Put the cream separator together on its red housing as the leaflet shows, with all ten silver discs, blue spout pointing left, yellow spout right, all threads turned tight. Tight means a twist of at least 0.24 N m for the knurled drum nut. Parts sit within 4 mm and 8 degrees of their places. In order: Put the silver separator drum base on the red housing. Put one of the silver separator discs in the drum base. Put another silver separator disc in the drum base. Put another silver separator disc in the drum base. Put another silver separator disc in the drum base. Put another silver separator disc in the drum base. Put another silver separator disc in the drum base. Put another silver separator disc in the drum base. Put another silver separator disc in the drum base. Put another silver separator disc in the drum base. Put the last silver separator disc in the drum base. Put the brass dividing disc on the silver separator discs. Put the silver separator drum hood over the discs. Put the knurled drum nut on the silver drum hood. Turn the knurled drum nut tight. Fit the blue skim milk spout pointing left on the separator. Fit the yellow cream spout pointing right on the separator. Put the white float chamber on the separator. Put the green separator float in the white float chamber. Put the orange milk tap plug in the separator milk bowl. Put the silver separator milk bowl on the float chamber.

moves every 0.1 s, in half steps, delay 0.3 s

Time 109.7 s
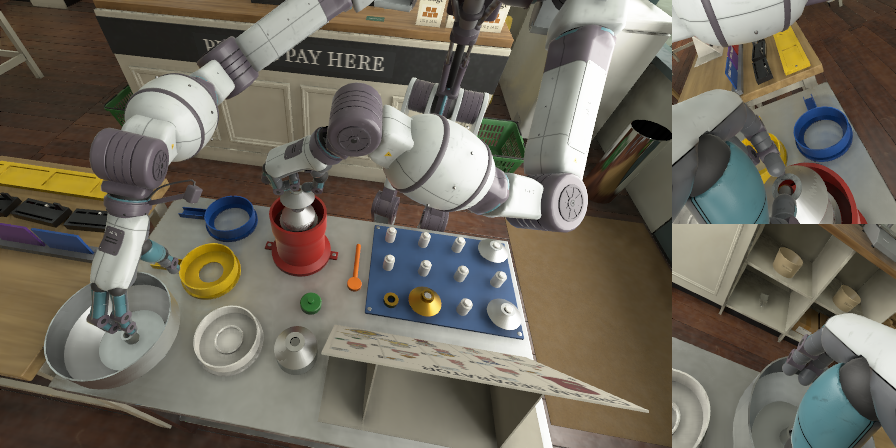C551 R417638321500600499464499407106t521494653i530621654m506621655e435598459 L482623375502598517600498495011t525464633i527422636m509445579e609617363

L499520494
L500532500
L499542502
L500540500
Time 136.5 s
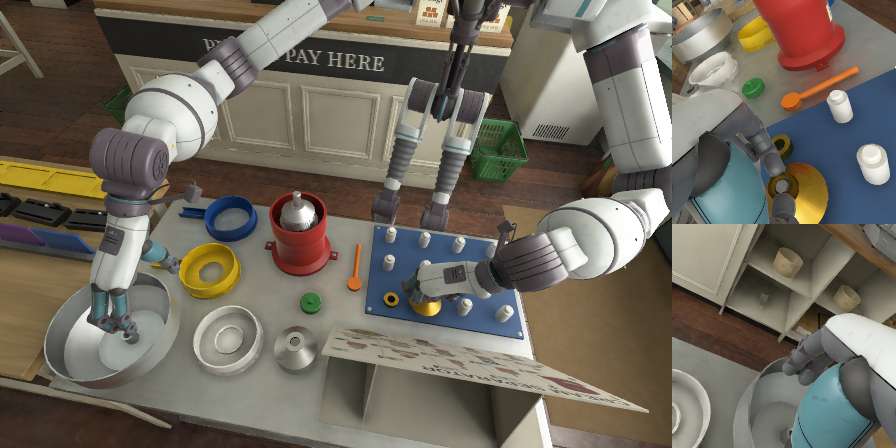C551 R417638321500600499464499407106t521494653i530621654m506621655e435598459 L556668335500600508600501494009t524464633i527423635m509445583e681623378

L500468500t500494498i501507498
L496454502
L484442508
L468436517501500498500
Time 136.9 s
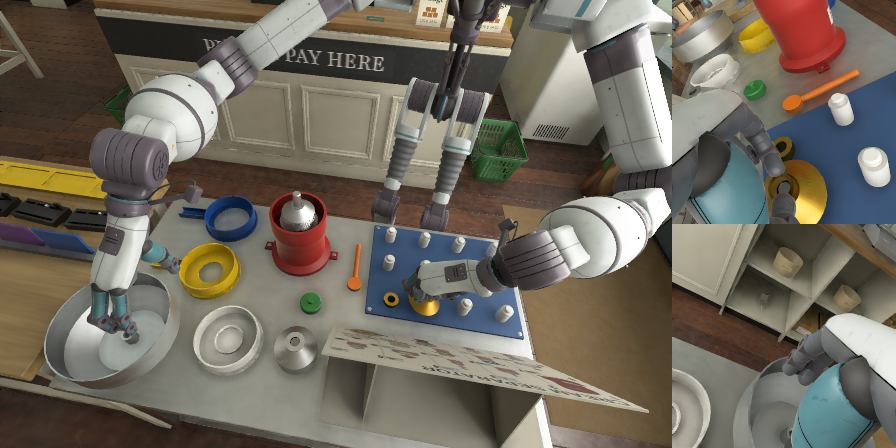C551 R417638321500600499464499407106t521494653i530621654m506621655e435598459 L556664335500600508600501494009t524464633i527423635m509444579e681622377

L447432526
L431436534500500497500
L423438539
L422440538
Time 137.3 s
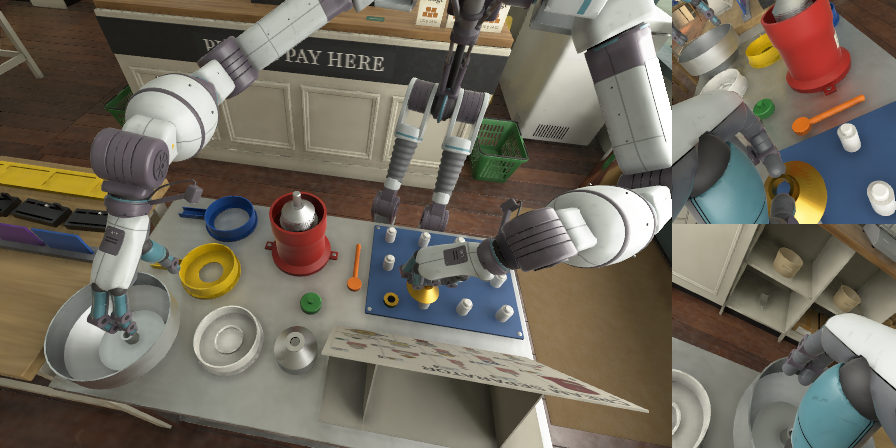C551 R417638321500600499464499407106t521494653i530621654m506621655e435598459 L548649340500600508600500494009t524464633i527424635m509444579e676620372

L422442538
L422442540
L422442540498500499500
L422442540
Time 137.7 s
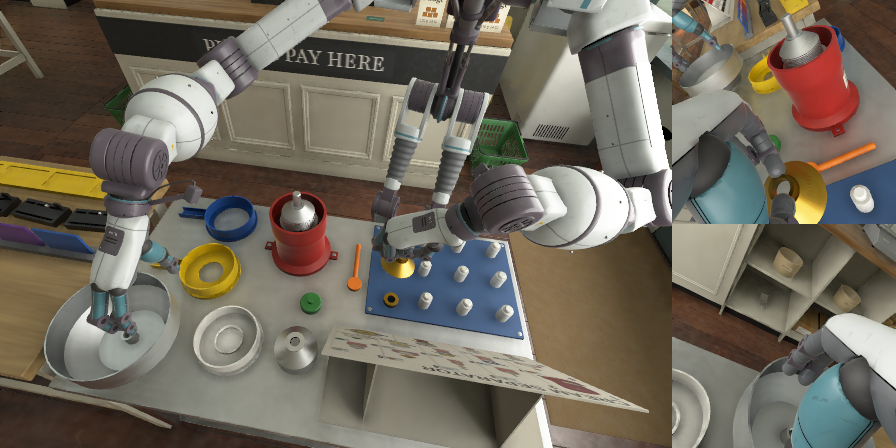C551 R417638321500600499464499407106t521494653i530621654m506621655e435598459 L533638347501600508600499494009t524464633i527424635m509444579e661620366

L423442539
L423442539
L421446539500500500500
L419450541
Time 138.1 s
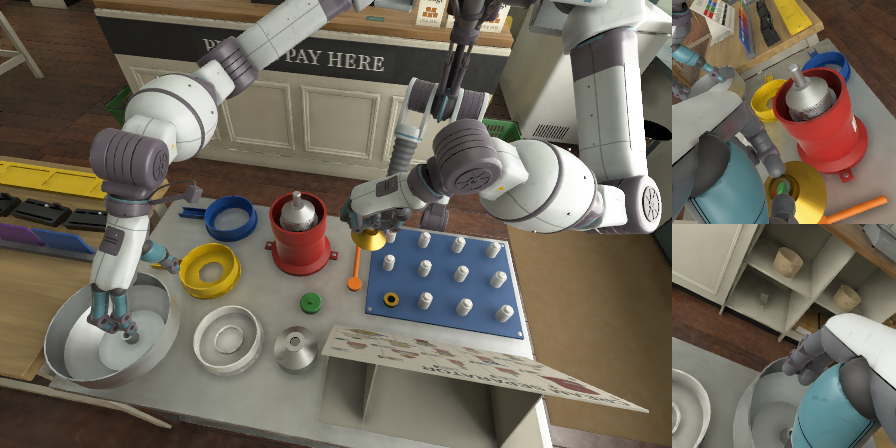C551 R417638321500600499464499407106t521494653i530621654m506621655e435598459 L517626356502600507600498494009t524464633i527424635m509444579e643618361

L414460544498500499500
L411470545
L411488545500500500500
L419506541
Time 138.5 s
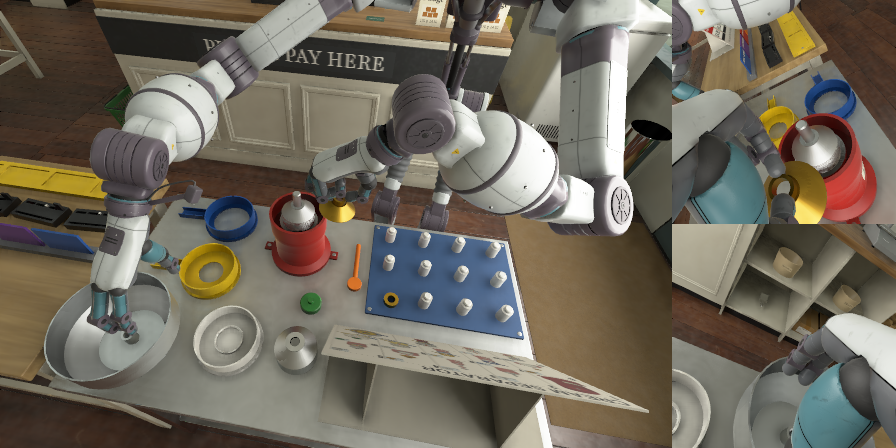C551 R417638321500600499464499407106t521494653i530621654m506621655e435598459 L499616365503600507600497494009t524464633i527424635m509444579e623614358

L444526531500500500500
L468536517
L489540505
L500534500
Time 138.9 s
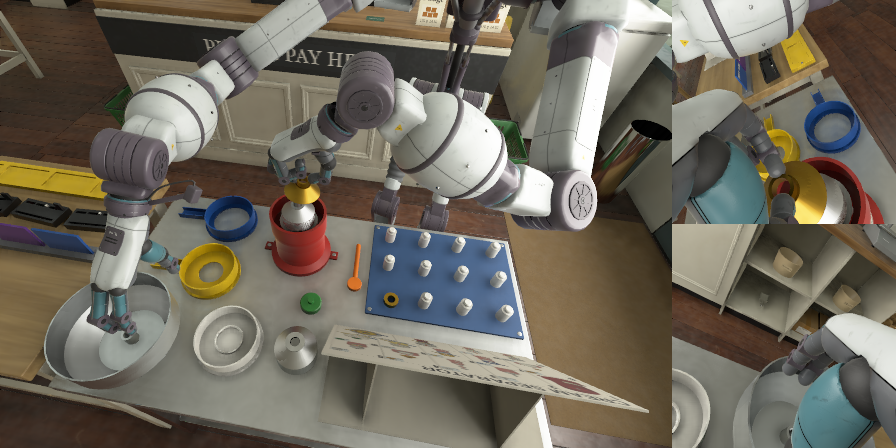C551 R417638321500600499464499407106t521494653i530621654m506621655e435598459 L482617374505600507600496494009t524464633i527424635m509444579e607613360

L503520500
L500506500
hold
hold
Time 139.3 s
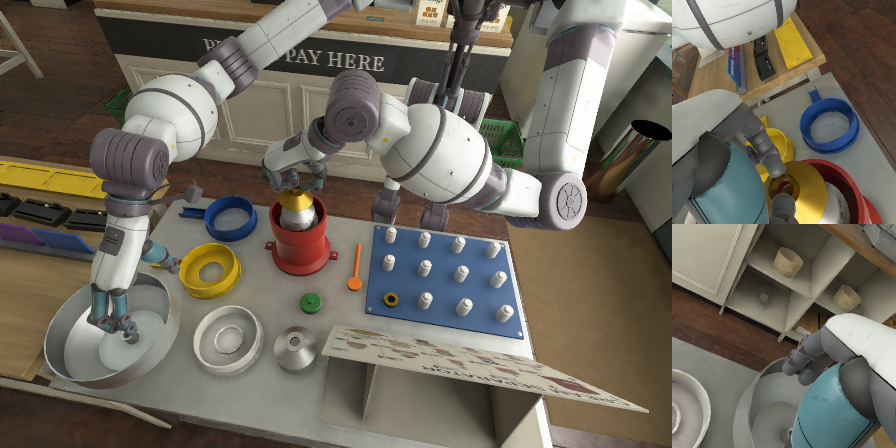C551 R417638321500600499464499407106t521494653i530621654m506621655e435598459 L482623374504600507600496494009t524464633i527424635m509444579e608616362

L499506502499500494500
L499512502497500490500
L497516500
L499518502
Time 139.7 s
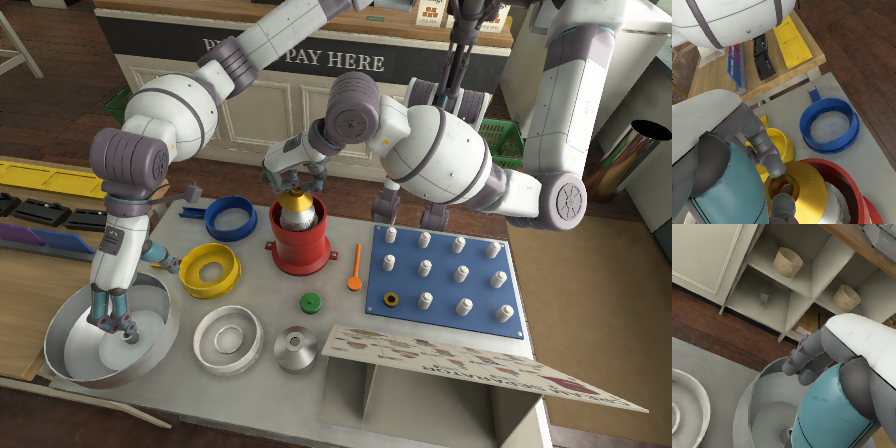C551 R417638321500600499464499407106t521494653i530621654m506621655e435598459 L481624375506600507600494494009t524464633i527424635m509444579e607616362

L502528501
L501536498
L500534500
L499524502
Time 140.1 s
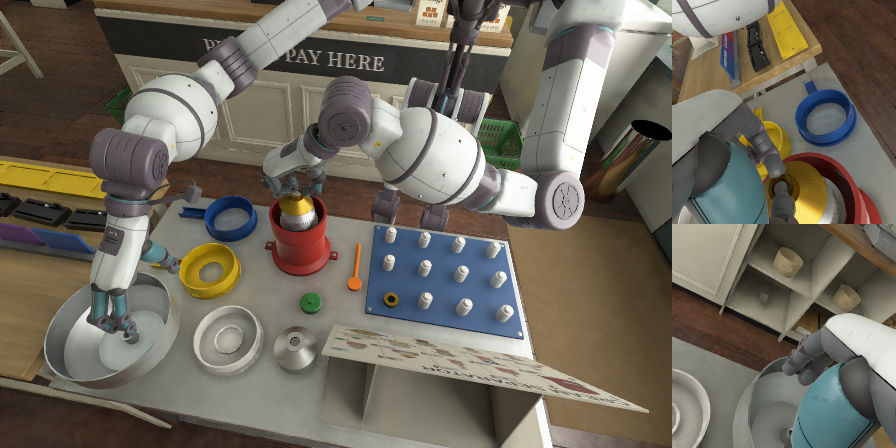C551 R417638321500600499464499407106t521494653i530621654m506621655e435598459 L481628375508600506600492494009t524464633i527424635m509444579e607617363

L500512500
hold
hold
hold
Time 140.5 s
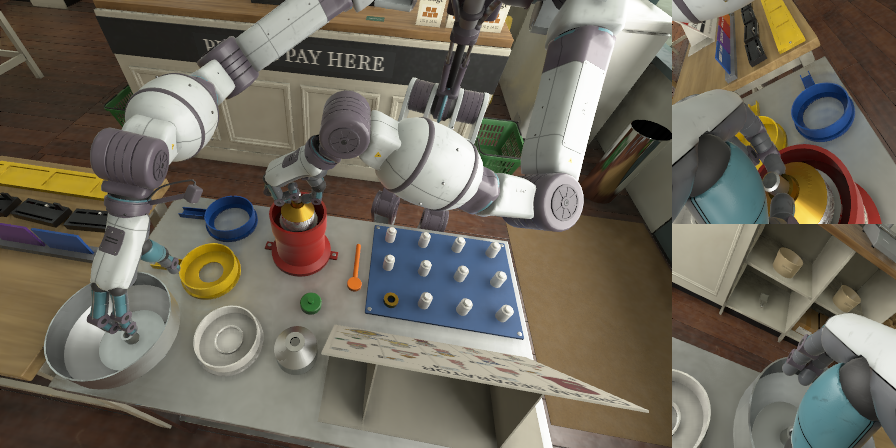C551 R417638321500600499464499407106t521494653i530621654m506621655e435598459 L481632375508600506600493494009t524463632i526423636m509444579e608618364

L498500499
hold
hold
L500502500
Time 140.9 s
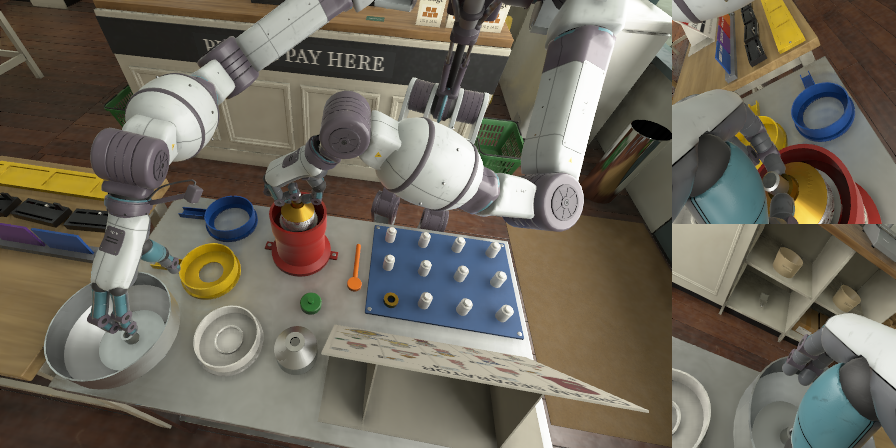C551 R417638321500600499464499407106t521494653i530621654m506621655e435598459 L481632375508600506600492494009t524464633i527423636m509444579e608618364

L500500500
Lt502494499
hold
hold
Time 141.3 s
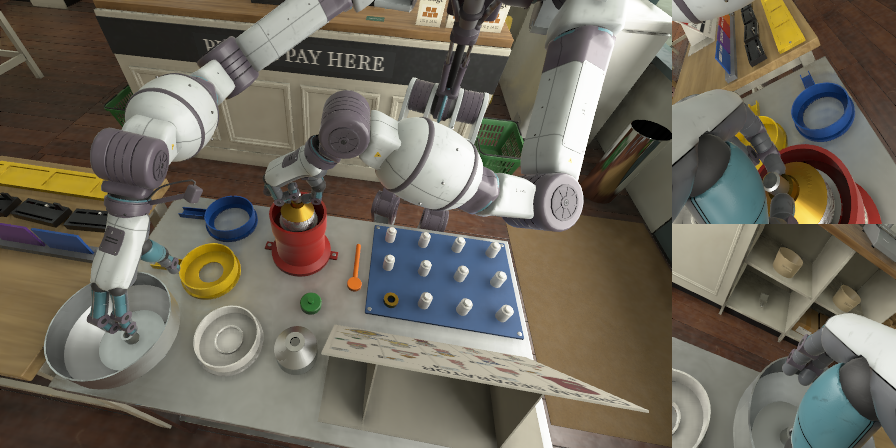C551 R417638321500600499464499407106t521494653i530621654m506621655e435598459 L481632375508600506600492494009t524464633i527424636m509444579e608618364

hold
Lt500497499i500503499
Lt499500500i500499500
Lt500501500
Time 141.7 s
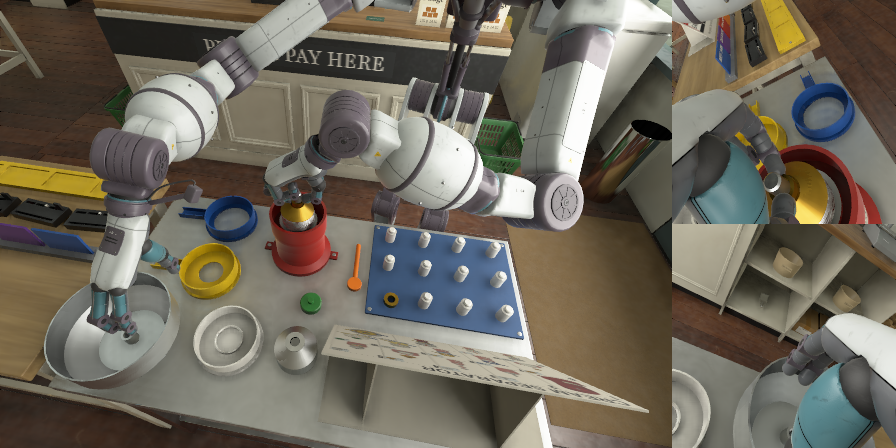C551 R417638321500600499464499407106t521494653i530621654m506621655e435598459 L481632375508600506600492494009t525464633i527424636m509444579e608618364

Li500499500
Lt500502500i500499500
Lt500502500i500498500
Lt500506500i499494499m500500501
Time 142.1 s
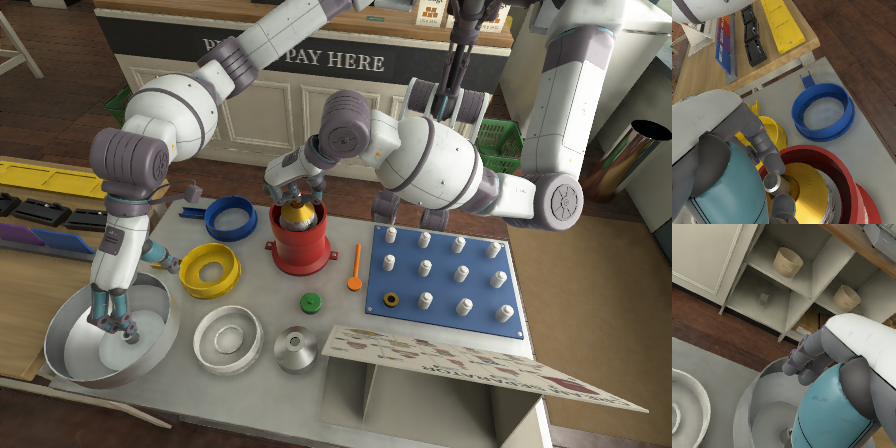C551 R417638321500600499464499407106t521494653i530621654m506621655e435598459 L481632375508600506600492494011t524465633i526422636m509444579e608618364

Li499493499m500501507
Lt500502500
Lm500500507
L500498500m500500507
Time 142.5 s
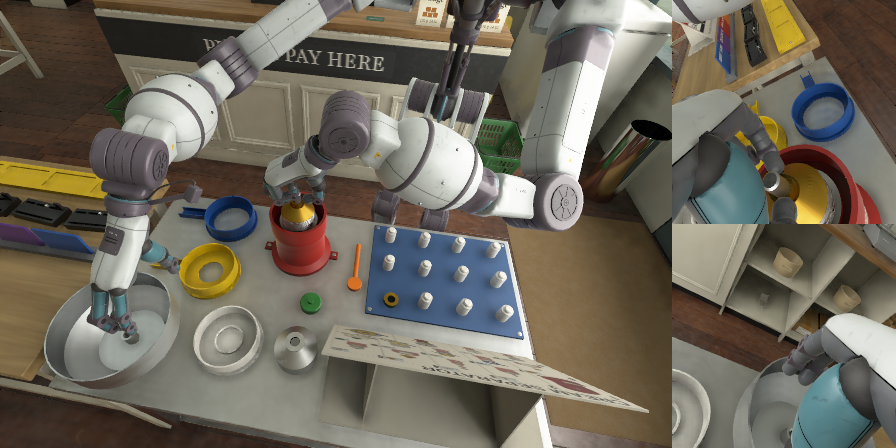C551 R417638321500600499464499407106t521494653i530621654m506621655e435598459 L481632375508600506600492494019t524470633i526417635m509445581e608618364

L500494500m500501506
R514502498500498500500 L503480500
R536504494500492500500 L508460496498498499500m500500502
R564506489500486500500 L526458484500496500500
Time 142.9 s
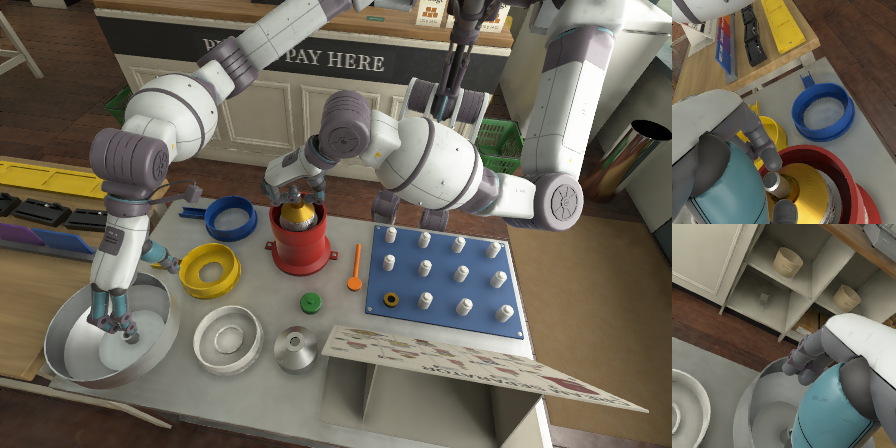C551 R417638321500600499464499407106t521494653i530621654m506621655e435598459 L481632374508600506600493494019t524470633i525415635m509446591e608618364

R586508486500482500500 L549470469499494502500
R600512483500480500500e517520483 L571492455498494503500
R604510481500478500500e520522480 L580510449498494503500
R606510482500478500500e509502477 L583526446499494502500
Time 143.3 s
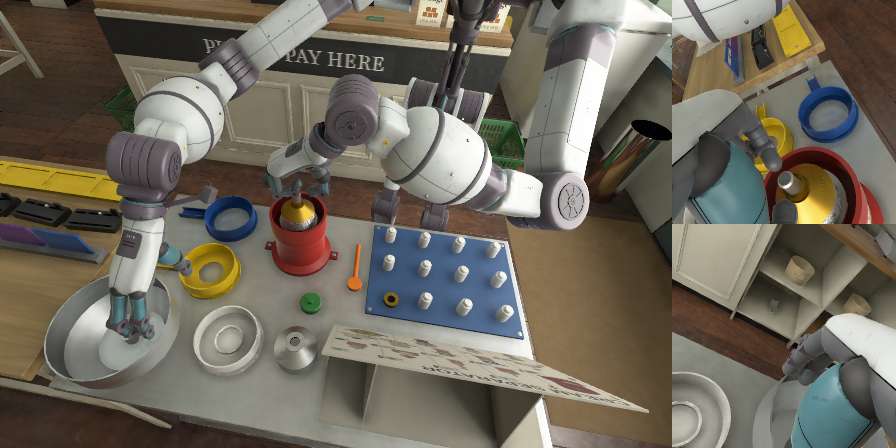C551 R429640319500600499473499404106t521494653i530621654m506621655e437600458 L486624371507600505600493497019t524470633i525415635m509446593e611616361

R603508483500478500500e502488477 L580534446499494502500
R600508483501478498500 L578538450498494503500
R603512483501478498500 L578546452499494502500
R602512482501478498500 L578544450499494502500
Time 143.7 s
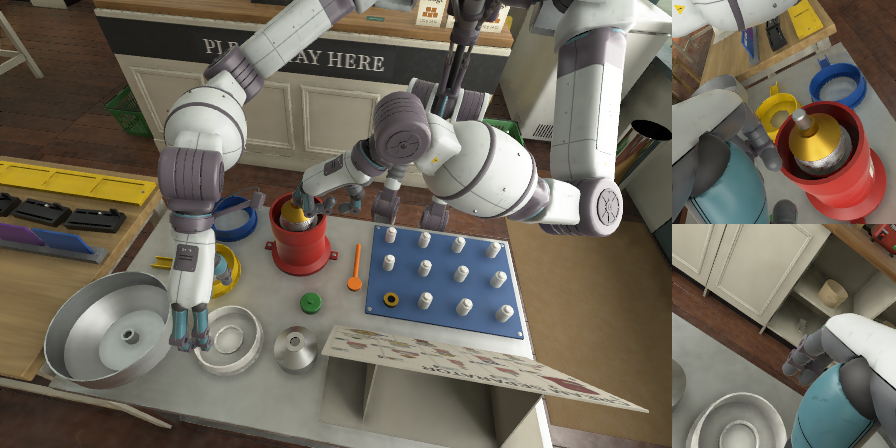C551 R454642314499600499491499400106t521494653i530621654m506621655e439601453 L506630358504600503600496503019t524470633i525415635m509446593e631618360

R602514482500474497500e516498467 L578544450498494503500
R588524487500476497500e510490473 L576546451496494502500
R567532489500482500500 L576546451496494502500
R542540493500488500500e509502487 L570552457498494503500
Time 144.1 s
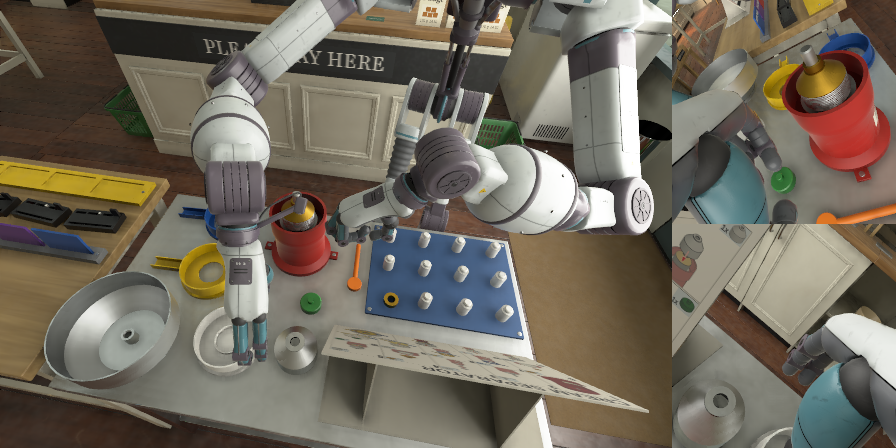C551 R474645311500600500506500400106t521494653i530621654m506621655e443602446 L520638348502600502600498506019t524470633i525415635m509446593e650621364

R517540497e496492495 L561558463499494502500
R501526498e490488500 L540556475499496502500
R497512500e494494501 L515546489
L502530497498498499500
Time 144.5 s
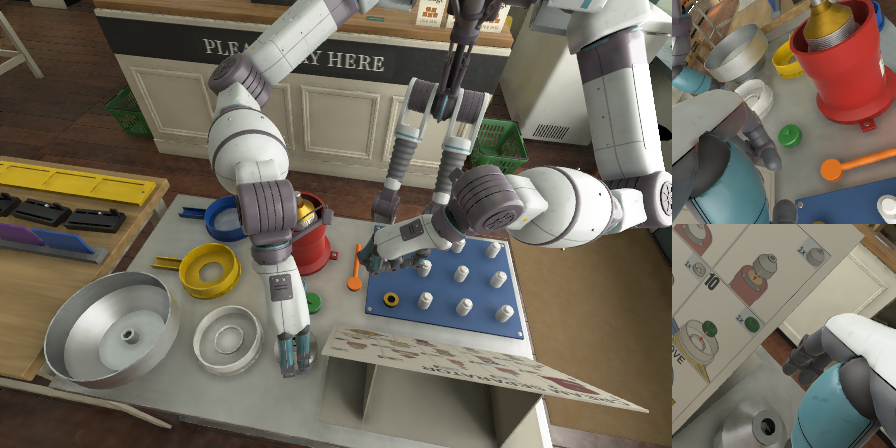C551 R484653309499600500516500401106t521494653i530621654m506621655e444601443 L536650338500600500599500511019t524470633i525415635m509446593e666622369

L500512500
hold
hold
R500502500
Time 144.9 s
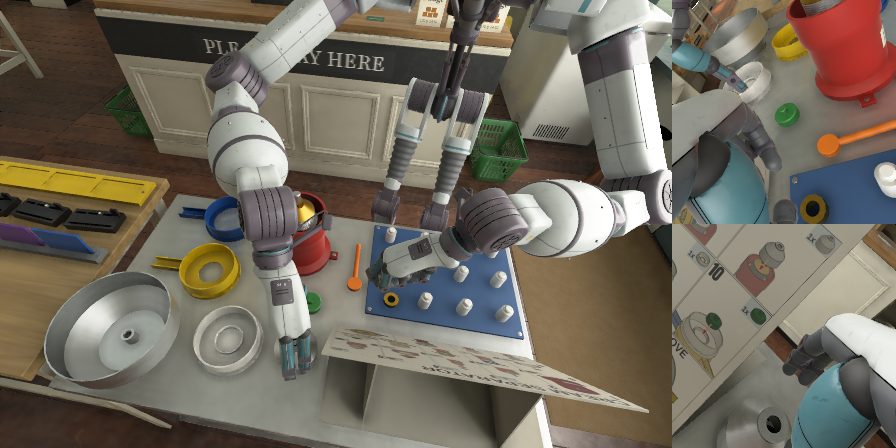C551 R484654309500600499516499401106t521494653i530621654m506621655e443600443 L537656337500600500599500512019t524470633i525415635m509446593e669623372

R500516500
R500532500
R500542500
R498544499
R499542502e502502501
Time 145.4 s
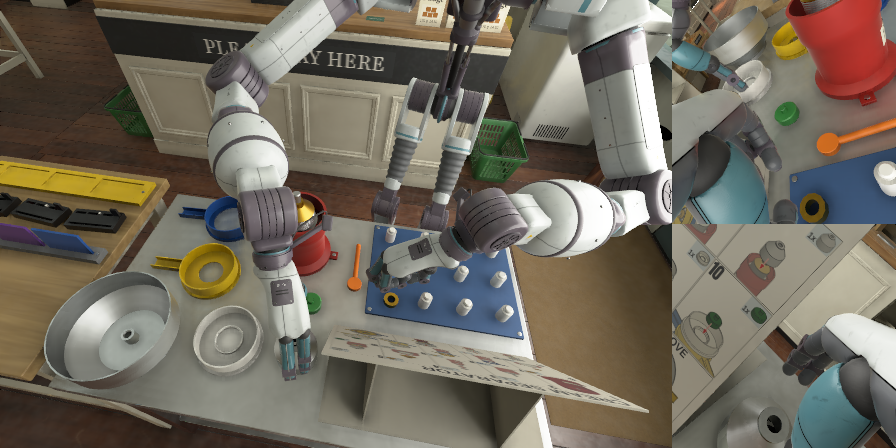C551 R484657309500600499516499401106t521494653i530621654m506621655e444601443 L537656337500600500599500512019t524470633i525415635m509446593e669623372

R500538500498500499500e496490499
R498528499e497490498
R500520500
R502510501
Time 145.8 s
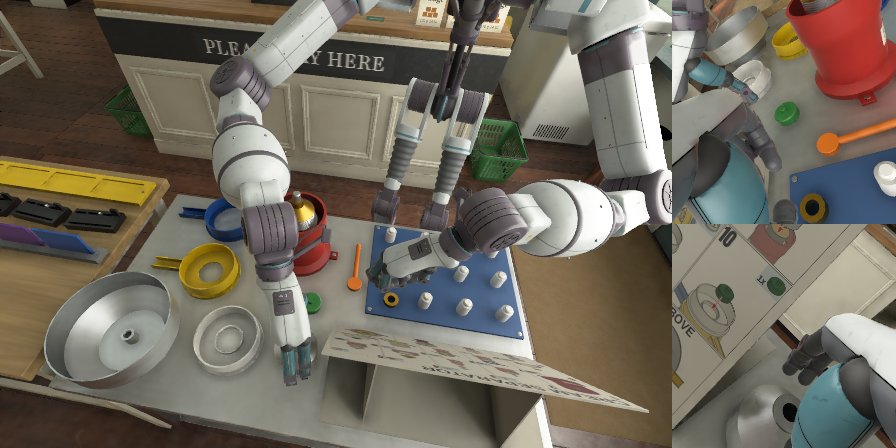C551 R484666309500600499516499401106t521494653i530621654m506621655e445602443 L537656337500600500599500512019t524470633i525415635m509446593e669623372

hold
hold
hold
Rt501502500i500497500m500499500
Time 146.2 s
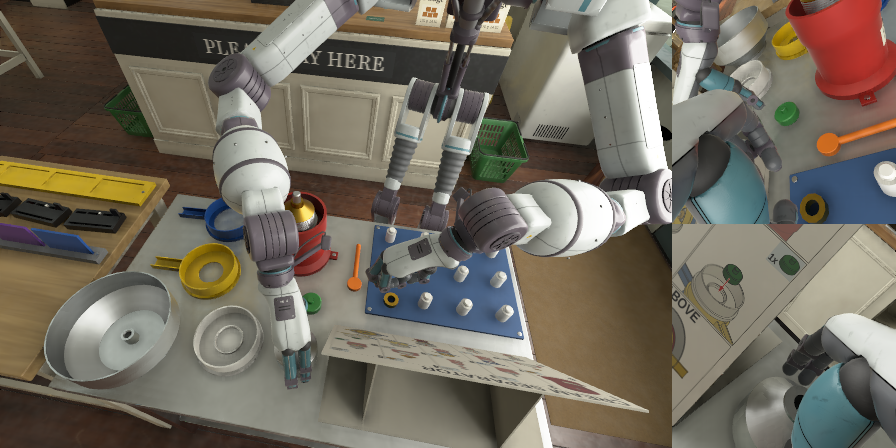C551 R484669309500600499516499401106t521494653i530621654m506621655e445602443 L537656337500600500599500512019t524470633i525415635m509446593e669623372

Rt501506500i500494500m500495500
Rt500509500i500491500m500492500
Rt500510500i500490500m500490500
Rt500510500i500490500m500489500
Rt500501500i500499500m500501500
Rt500504501i499498501m500502500
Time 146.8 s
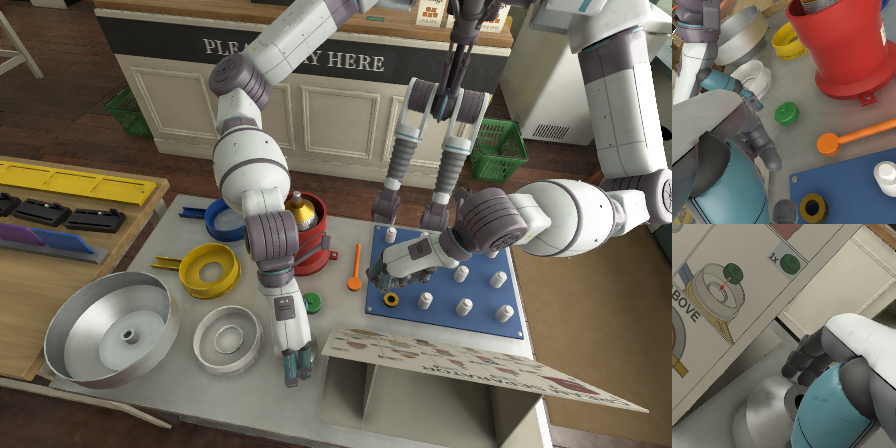C551 R484669309500600499516499401091t521502653i530613654m506615655e445602443 L537656337500600500599500512019t524470633i525415635m509446593e669623372

Rt500511501i499494501m500499500
Rt500517500i500489500m500495499
hold
Rt501516500i500488500m500495500
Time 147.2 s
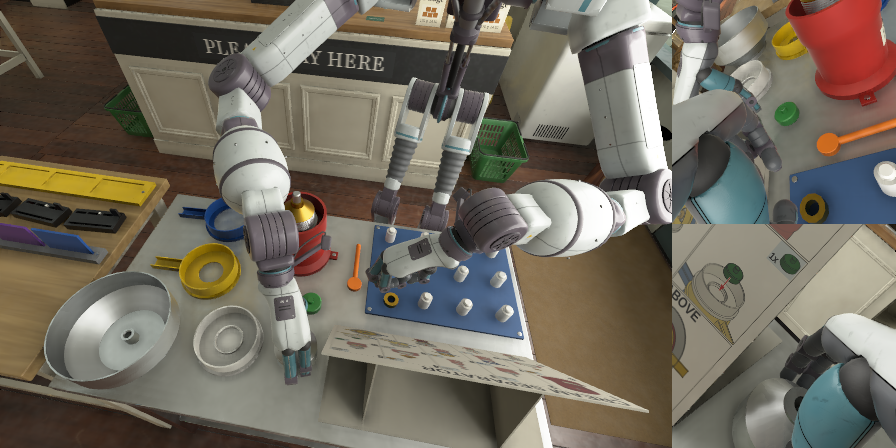C551 R484668309500600499516499401084t521506654i530610655m506612655e445602443 L537656337500600500599500512019t524470633i525415635m509446593e669623372

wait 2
Lt500500502i499498503
Lt501507510i498490512
Lt501521518i497474518
Lt499534517i497466514
Lt499530508i499472504
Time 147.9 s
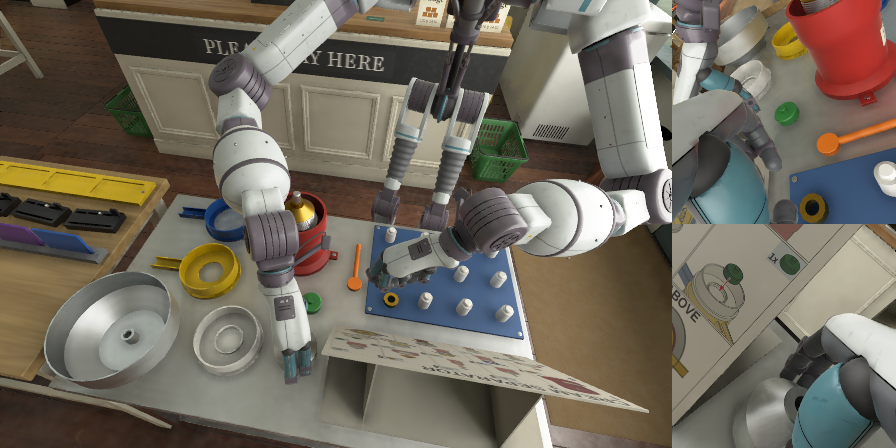C551 R484669309500600499516499401082t521507654i530609655m506610655e445602443 L537656337500600500599500512021t524470635i525413638m509446593e669623372

Lt497521500i500488499
Lt498509499i501494499
Lt498506499i500497499
hold
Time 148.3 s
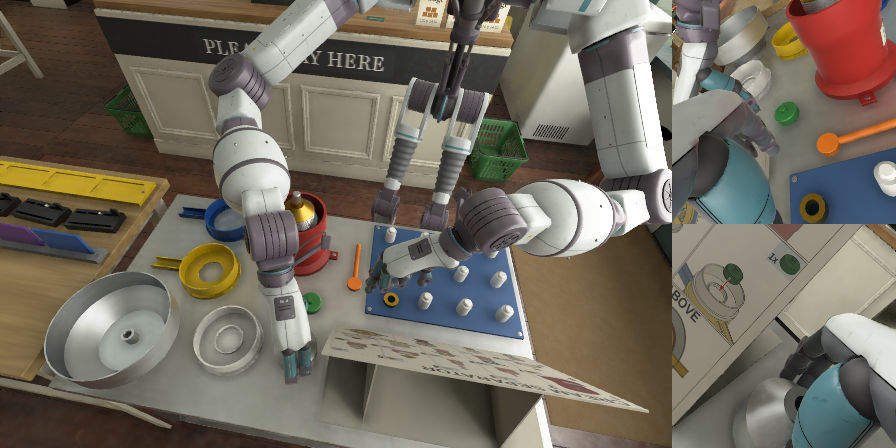C551 R484669309500600499516499401082t521507654i530609655m506610655e445602443 L537656337500600500599500512078t523508653i521374654m509446593e669623372

hold
Li500496499
hold
Lt500495501i500501500
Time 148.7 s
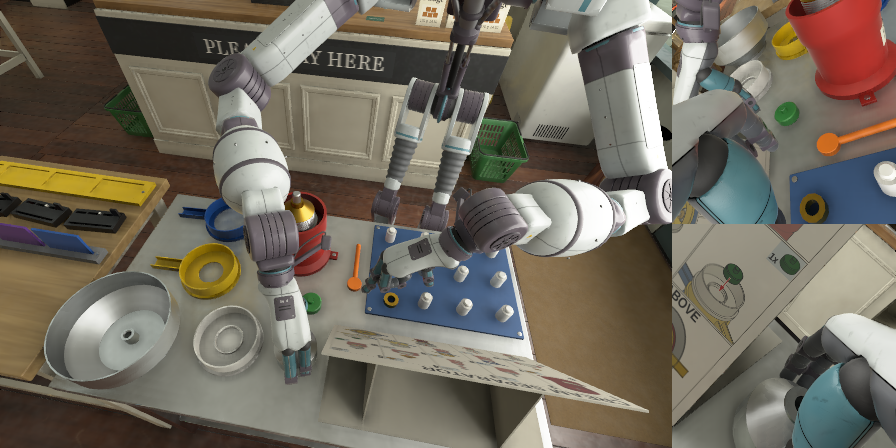C551 R484669309500600499516499401082t521507654i530609655m506610655e445602443 L537656337500600500599500512083t521514652i522375654m509446593e669623372

R500490500 Lt500491501i500507501
R500476500 Lt500489501i500509501
R497454510 Lt500490500i500507499
R493438527 Lt500490500i500503498
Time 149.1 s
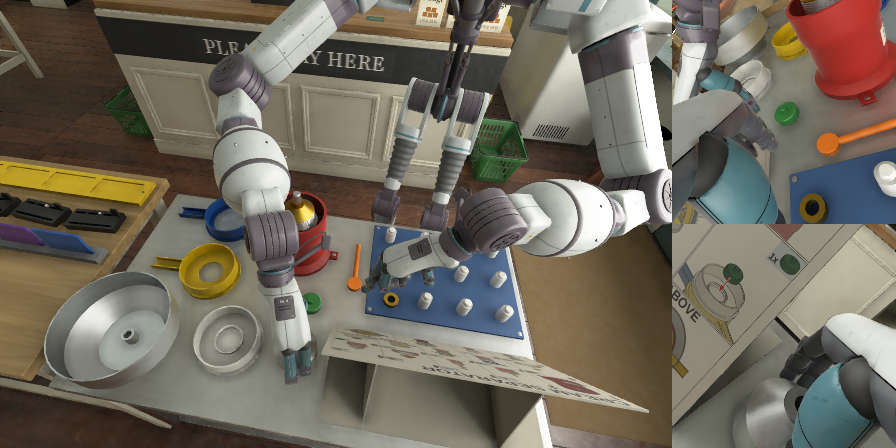C551 R484668309500600499516499401082t521507654i530609655m506610655e445602443 L537656337500600500599500512079t521511653i522377655m509446593e669623372

R486426547 Lt500490500i500502498
R484418560 Lt500489500i500503499
R481416568501500498500 Lt500489500i500507500
R479418571 Lt500489500i500510500
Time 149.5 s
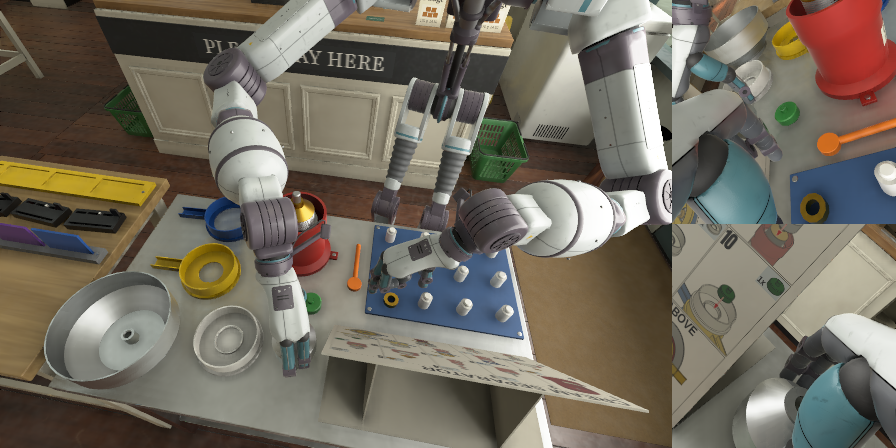C551 R483658313500600499516499401082t521507654i530609655m506610655e439597448 L537656337500600500599500512060t522497653i522388655m509446593e669623372

R479422574 Lt500489500i500510500
R479422574 Li500510500
R479420574 Lt500498500i500504500
R479420574 Lt500499500i500505500
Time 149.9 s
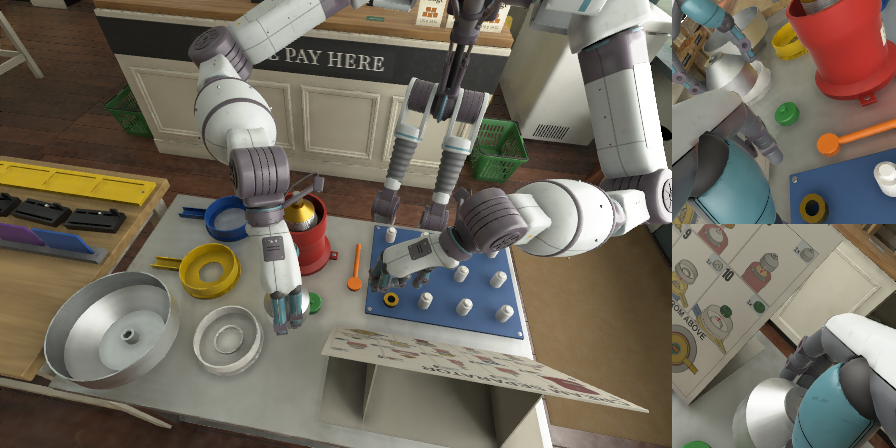C551 R479639329500600498516498401082t521507654i530609655m506610655e430588461 L537656337500600500599500512039t522481653i522399655m509446593e669623372

R479420574
R481422575 Lt500502500i500501500
R491428582 Lt500501500i500501500
R503436588 Lt500499500
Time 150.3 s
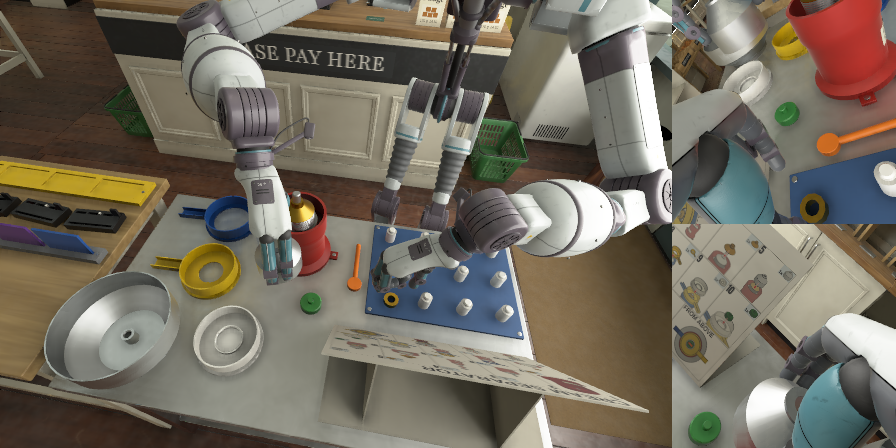C551 R475624343500600498516498401082t521507654i530609655m506610655e423578475 L537656337500600500599500512033t521478653i522405655m509446593e669623372

R521458591
R541480591
R545508574
R536530550
